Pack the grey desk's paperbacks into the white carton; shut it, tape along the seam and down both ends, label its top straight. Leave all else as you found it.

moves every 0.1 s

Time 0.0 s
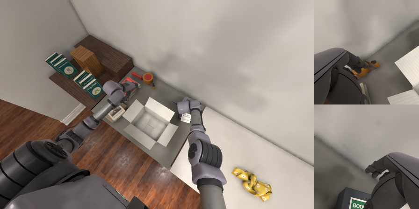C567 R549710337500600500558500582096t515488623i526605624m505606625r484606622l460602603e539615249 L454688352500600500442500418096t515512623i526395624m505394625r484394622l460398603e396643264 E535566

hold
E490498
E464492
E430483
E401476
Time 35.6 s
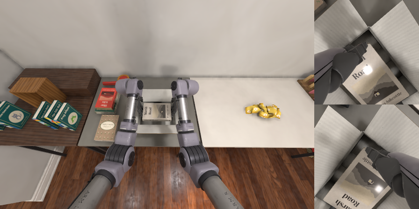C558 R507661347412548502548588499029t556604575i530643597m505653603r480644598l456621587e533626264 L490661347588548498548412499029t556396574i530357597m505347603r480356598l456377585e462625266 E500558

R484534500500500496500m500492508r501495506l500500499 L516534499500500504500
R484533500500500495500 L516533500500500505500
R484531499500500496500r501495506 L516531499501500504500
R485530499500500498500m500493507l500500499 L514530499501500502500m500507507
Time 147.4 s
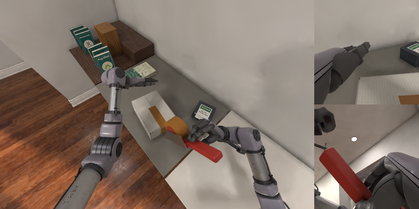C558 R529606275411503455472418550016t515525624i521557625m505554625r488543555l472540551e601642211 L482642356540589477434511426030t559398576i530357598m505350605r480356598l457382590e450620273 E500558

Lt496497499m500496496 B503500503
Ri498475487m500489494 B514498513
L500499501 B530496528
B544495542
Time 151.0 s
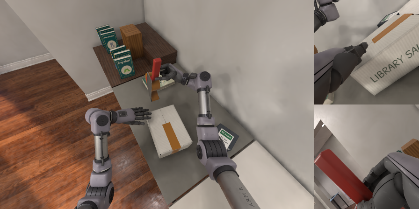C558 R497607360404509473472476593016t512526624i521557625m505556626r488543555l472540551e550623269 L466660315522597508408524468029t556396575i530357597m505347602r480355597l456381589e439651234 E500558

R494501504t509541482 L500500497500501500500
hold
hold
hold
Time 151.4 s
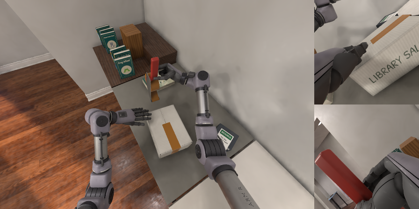C558 R496608361404510474472479594016t513525624i521557625m505556626r488543555l472540551e549623270 L466660314522597508408524469029t556396575i530357597m505347602r480355597l456381589e439651234 E500558

hold
R501508501497500498500 L501507501
R501518502494500497500 L503514501500499500500
R501527503491501496500 L503520500
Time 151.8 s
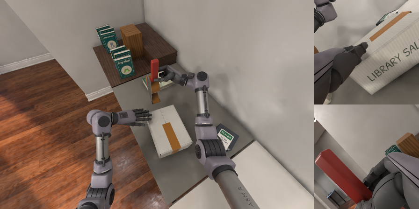C558 R496613361404511473472485595016t513525624i521557625m505556626r488543555l472540551e549623270 L467663314522597508408524469029t556396575i530357597m505347602r480355597l456381589e439652233 E500558

R502530504490501495500t509542482 L501521500
R502532504490501495500 L500519500
R502529502491501495500 L500515500
R504522496493501496500 L500510500i500500499
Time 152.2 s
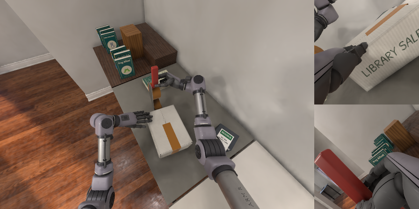C558 R497625362405514473473501596016t513526624i521557625m505556626r488543555l472540551e549623270 L467669314524597509408525469032t556396575i531355595m505344598r480354596l456381589e440653230 E500558

R505513489494501497500 Lr500501502
R507504483494502497500t510541481i498474486 Li500502503r500502503
R508497480493502497500 Li500502502m500504505r500502503
R508494478492502497500 Li500503504r500502502
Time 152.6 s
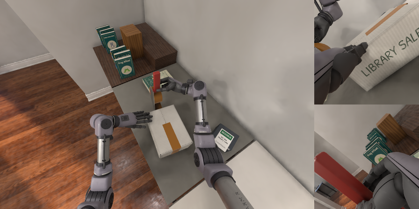C558 R499627355405515474476510596015t510526624i521556625m505557626r488543555l472540551e548630263 L467670315525596509409527469032t556396575i531354594m505343598r480353595l456381589e439653229 E500558

R509494478491502496500t513541482m500485492 Lm500505506r500503503
R508495477490502496500t515541482m500483491 Li500504505m500505507r500504504
R508496478490502497500 Li499504505m500506507
R508498480491502497500t518541482i498478488m500481490 Lm500506507r500502502
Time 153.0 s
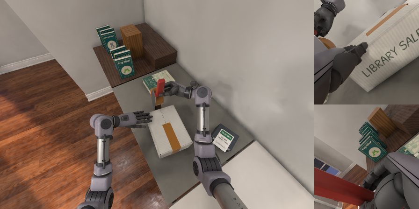C558 R502625346404516476480523595014t505526623i521553624m505559627r488543555l472540551e548637256 L467669315525596510409527469031t556396575i530356596m505345600r480355598l456381589e439653229 E500558

R507499483492501497500t520542481m500480489 Li499504504m500504505r500503502
R504500490t522542481 Lm500506507r500501500
Lm500506506r500501500
Rt524542481m500477488 Li500504504m500505505r500501500l499497497
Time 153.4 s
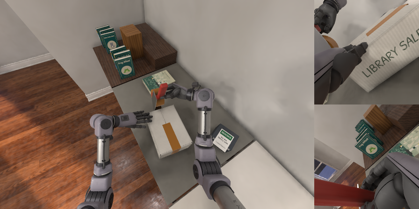C558 R504625343404517476481527594014t504527623i521552623m505560627r488543555l472540551e548639253 L467669315526596510409527470030t556396575i530357596m505345600r480355598l456381589e439653229 E500558

Lm500506506r500500498
R500499498497500499500 Li499504505m500507508r500499497
R501495496 Li499505505r500499496l500498497
R502489494498500500500 Lm500508508r500498495l500499498
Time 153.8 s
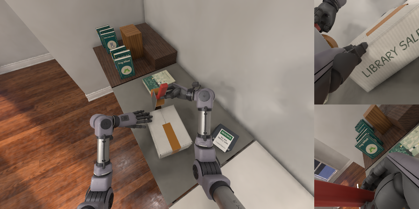C558 R504624342404517476482527594015t504526623i521552623m505560627r488543555l472540551e548640253 L467669315525596510409527469030t556396575i530356596m505345600r480354596l456378585e439653229 E500558

R503485493t525543480i499481490 Li499504505m500508509r500498494l500500499
R503482493499500500500 Lm500509509r500500499
R503481492 Lr500499501l500500501
R503482491500500500500 Li499505506m500509510r500499501
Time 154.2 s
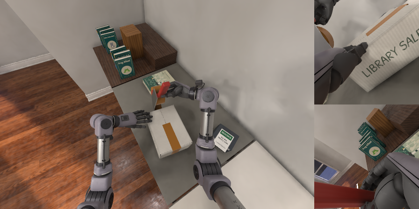C558 R505618340404517477482525595015t504526623i521552623m505561627r488543555l472540551e548640253 L467669315525596510409527469031t556396575i530356596m505345600r480353593l456378585e439653229 E500558

R504488490505499502500 Lm500509510r500502503
R504495490510498504500 Lm500510510r500503504l500500499
R505500490514498505500m500475486 Lm500510511
R504501490515498506500 Ll500499498
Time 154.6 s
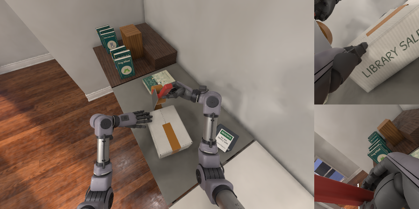C558 R506615336404516478480509597015t507526624i521553624m505560627r488543555l472540551e551643249 L467669315526596510409527469030t556396575i530356597m505346600r480355597l456379586e439653229 E500558

R504501490515498507500 Lm500510511l500499499
R504501490516499507500 Lr500501501
R504501490516499506500 Lm500510510l500498498
R504502490516499506500t520544479m500478488 Ll500498498
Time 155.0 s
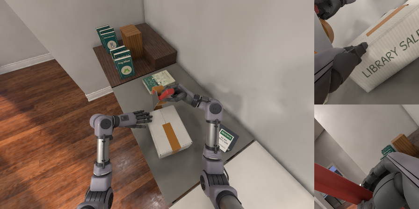C558 R507615332403512480478481596016t512525624i521554624m505558626r488543555l472540551e556646243 L467669315526596510409528469030t556396575i530357597m505346601r480355597l456377585e438653229 E500558

R504501490517498506500 Li499505504m500510510r500501501
R505502489517498506500 Lm500511511
R506502485516499506500
R508503480516500507500 Lm500511511
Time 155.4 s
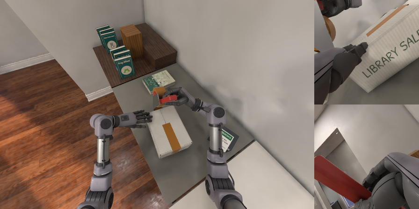C558 R509616328402509481478459588016t517524625i521554624m505557626r488543555l472540551e561648239 L467669315526596510409528470029t556396575i530357597m505346601r480355597l456377585e439653229 E500558

R509504477516500506500t514544479m500482489 Li500503504
R510504476515499506500 Lm500511511
R510502475 Lm500512511
R509501475500500501500 Li499504505
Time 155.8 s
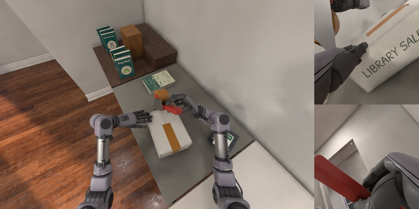C558 R512616318402506482482440578016t518524625i521554624m505556626r488543555l472540551e567650231 L467669315526596510409528470029t556396575i530357597m505346601r480355597l456377585e439653229 E500558

R508500478494501499500
R506500482491501498500 Lm500512512
R504499489492500498500t512544479m500480489 Lm500513512
Li500504504m500513513
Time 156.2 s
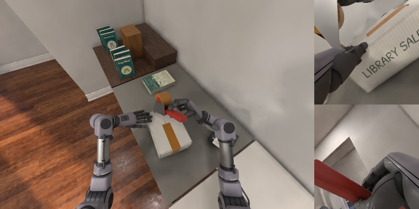C558 R514616312402506482482445582017t517524625i521554624m505558626r488543555l472540551e571652223 L467669315526596510409528469029t556396575i530357597m505347601r480355597l456377585e438653229 E500558

R501502500497500499500 Lr500501501
hold
R500502500
R498497504
R496491509498499499500t511544479i498479490m500479488 Li500503503r500501501
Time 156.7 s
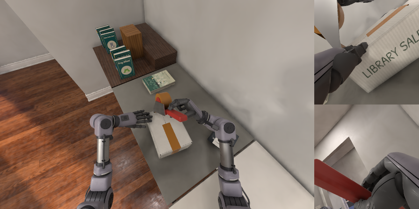C558 R514615312402506482482446582017t517524625i521554624m505558626r488543555l472540551e571652224 L467669315526596510409528469029t556396575i530357597m505346602r480356598l456377585e438653229 E500558

R493486514498499498500
R492483517499499498500
R491482518499499498500 Lr500501502
R491483519500498499500t506543480i498477488m500483489
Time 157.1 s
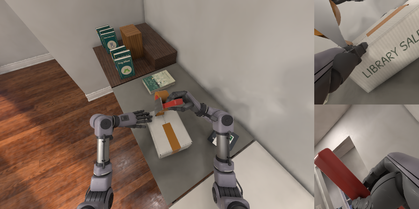C558 R511608319402507481480446582014t524526624i521556625m505554625r488543555l472540551e566650233 L467669315526596510409528469029t556396575i530357597m505346601r480356598l456377585e439653229 E500558

R492486517t502542481m500485491 Lr500500501
R493487514500499500500t495540482i498475487m500492495 Lm500513513
R496492508500500499500t489539482i498475486m500498499 Lr500502502
R498496503 Lr501503504
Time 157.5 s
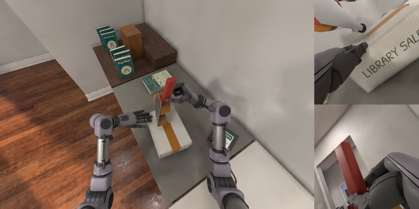C558 R509604325403508479478446581010t531528624i521556625m505548621r488543555l472540551e562647241 L467669315526596510409528469029t556396575i530357597m505346602r480355598l456377585e439653229 E500558

Rt489539482
Lr500501501
Rt490540482i498474487m500492496 Lr500503503
Li500502503r500502502
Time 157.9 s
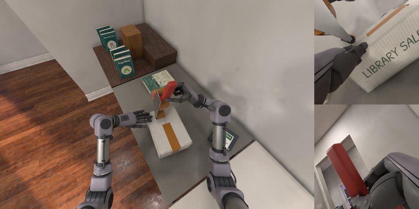C558 R509604325403509479478447581013t526527624i521557625m505552623r488543555l472540551e562647241 L467669315526596510409528469029t556396575i530357597m505346602r480356598l456377585e438653229 E500558

R500500499t491540481i498475487m500490495 Lr500501500
R500500498 Lr500499499
Li500502502
R500499499501500501500t495541481m500486492 Li500503503m500514513
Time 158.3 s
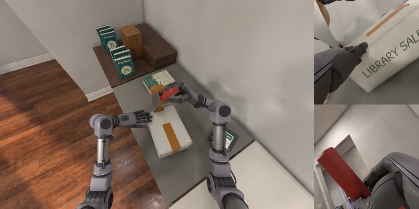C558 R509604324403509479478447582015t518526624i521557625m505556625r488543555l472540551e562647241 L467669315526596510409528469030t556396575i530357597m505346602r480355597l456377585e438653229 E500558

Li500503502
R500500500 Li500502502
R500502500500501498500 Lr500500499
R499506501498503495500t500540482m500482492 Li500503503
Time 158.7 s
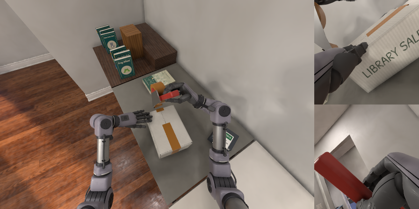C558 R509604325403508479478446581015t514527624i521557625m505557625r488543555l472540551e562647241 L467669315526596510409528469029t556396575i530357597m505346601r480355597l456377585e438653229 E500558

R499509500496504493500 Li500502503r500501500
R500509496495504493500
R503508491496503495500
R504506487496503498500t504540482m500481489
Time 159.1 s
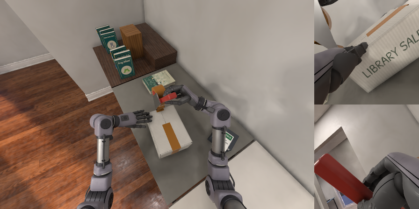C558 R509608324403517483477454586015t512527624i521556625m505558626r488543555l472540551e561649237 L467669315526596510409528469030t556396575i530357597m505346601r480356597l456377585e438653229 E500558

R505505485497503499500 Li500503503
R505505484497502500500 Lm500515514
R506505485497502500500
R505505487497502500500t508540482i498477488m500480489 Li500502502
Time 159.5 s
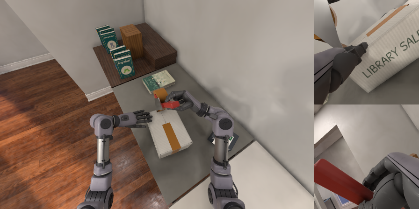C558 R511610318402517486480459589015t509526624i521555625m505558626r488543555l472540551e563651230 L467669315526596510409528469029t556396575i530357597m505346602r480356597l456377585e438653229 E500558

R503503491498501500500
R501502496
R500501499t511541482i498479489 Li500502502
R499501499499500500500
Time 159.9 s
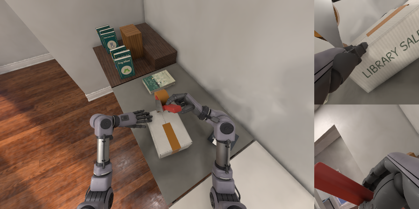C558 R512611316402517487481460590015t508526624i521554624m505558626r488543555l472540551e564652227 L467669315526596510409528469029t556396575i530357597m505346602r480356597l456377585e438653229 E500558

hold
Rt512541482
hold
R502501496
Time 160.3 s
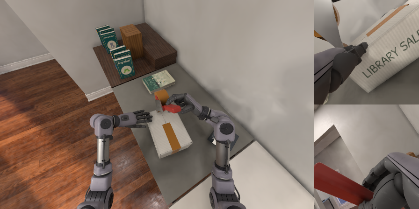C558 R512611316402517487482461590015t509526624i521554624m505558626r488543555l472540551e564652227 L467669315526596510409528469029t556396575i530357597m505346602r480356597l456377585e438653229 E500558

R504501489t513542482
R507502481
R509502475500500500500
R510503473t514542481m500479488
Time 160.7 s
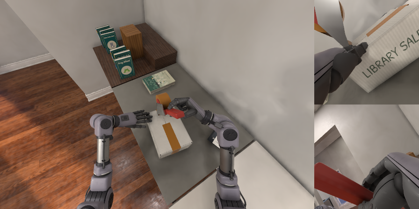C558 R514611309402517487482460590016t510525624i521554624m505558626r488543555l472540551e569653221 L467669315526596510409528469029t556396575i530357597m505346602r480356597l456377585e439653229 E500558

R510503473
R510503472
R510503472499500500500
R510503472t515543481
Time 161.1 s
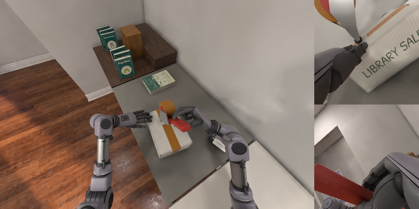C558 R518612298402516488482460590016t510525624i521553624m505558626r488543555l472540551e581652210 L467669315526596510409528469029t556396575i530357597m505346602r480356597l456377585e438653229 E500558

R510503472499500500500
R510503472500500500500 Lm500516514
R510503472t516543480
R510503474499500500500
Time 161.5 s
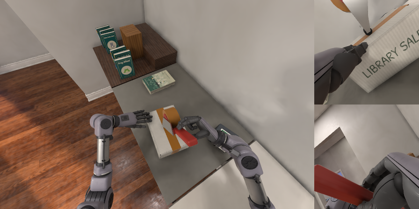C558 R522613287402516488483458589016t510525624i521553624m505558626r488543555l472540551e598644198 L467669315526596510409528469029t556396575i530357597m505347602r480356597l456377585e438653229 E500558

R509503477 Lm500516515
R505499487499500500500t517544480 L498502498
R500491500500499500500 L498494498i500501502
R495483512502497500500 L497485498m500515514
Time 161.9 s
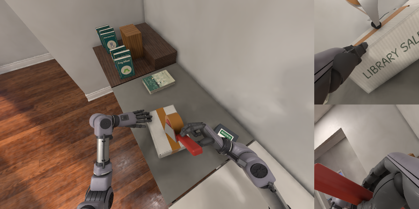C558 R524611282402516488482457589016t512525624i521554624m505558625r488543555l472540551e609636195 L467668315525596509409527469027t556396575i530358598m505349605r480356597l456377585e439653230 E500558

R492478520503496500500 L497477499i500499499m500512511
R491472524503497500500m500482490 L498474500i500499498
R490467528t508544479m500486492 L500474500m500496497
R490462530500499499500t499542481i498475488m500494497 L501481500m500488489
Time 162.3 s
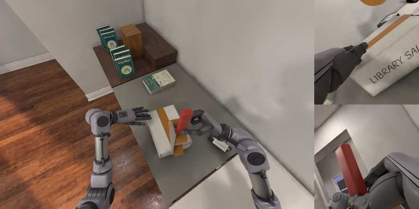C558 R520601291403517485479454586010t531526624i521556625m505546620r488543555l472540551e596645210 L467658314523597508408524468023t556396575i530357597m505360615r480356597l456377585e440651234 E500558

R489460532498500499500t493541481i498475486m500498499 Lm500487488
R489461530 Lm500493493
R490467525t492541482i498474486 Lm500497496
R493477517499500500500 Lm500499498
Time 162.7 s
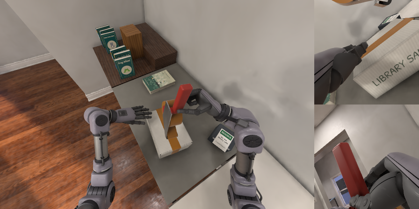C558 R516586303403518484478456587012t527527624i521557625m505551623r488543555l472540551e579647231 L467656314522597508408524468029t556396575i530357597m505348604r480356597l456377585e440651235 E500558

R497489508t493540481m500492496 L500500500
R500497502 Lm500499499
Rt495541481i498474487m500490495
hold
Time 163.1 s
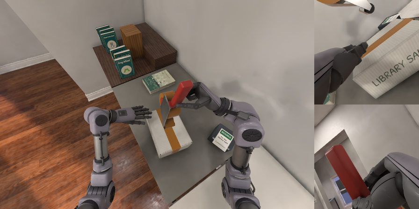C558 R515583305403518484477457587014t522526624i521557625m505553624r488543555l472540551e576646236 L467656314522597508408524468029t556396575i530357597m505347602r480356597l456377585e440651235 E500558

B502499502
Rt497541481m500488494 B508495507
B518489515
B529484523
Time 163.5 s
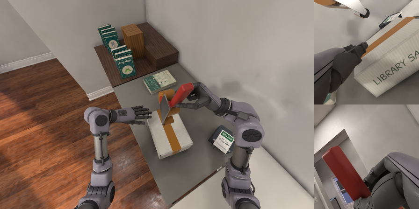C559 R515583305403518484478457588015t519526624i521557625m505555625r488543555l472540551e576646236 L467656314522597508408524468029t556396575i530357597m505347602r480356597l456377585e440651235 E500558

Rt497541481 B539479530
B547475536
B554471542
Ri498475487m500484492 B559469546
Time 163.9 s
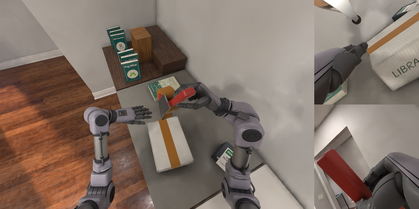C558 R515583305403518484478457588015t514527624i521557625m505557626r488543555l472540551e576646236 L467656314522597508408524468029t556396575i530357597m505347602r480356597l456377585e440651235 E500558

B561468548
B564467549
B562468548
B559469546
